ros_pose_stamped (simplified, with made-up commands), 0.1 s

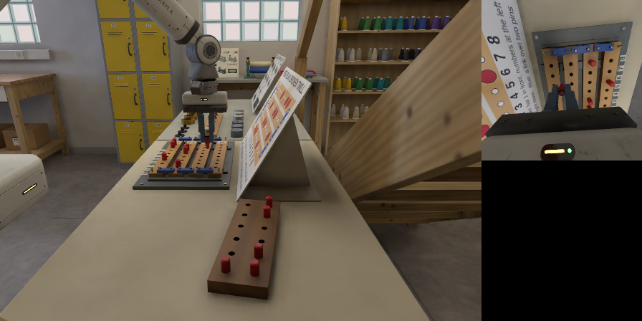R 530 331 100, 0 0 -100, -100 0 0, 13. Camera 636 -512 348, -2 94 -35, 100 2 -1
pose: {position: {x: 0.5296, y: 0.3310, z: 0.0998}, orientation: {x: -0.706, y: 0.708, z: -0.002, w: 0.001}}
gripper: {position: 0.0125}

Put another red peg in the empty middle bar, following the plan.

pose: {position: {x: 0.5177, y: 0.3865, z: 0.0996}, orientation: {x: -0.706, y: 0.708, z: -0.001, w: 0.004}}
gripper: {position: 0.0000}
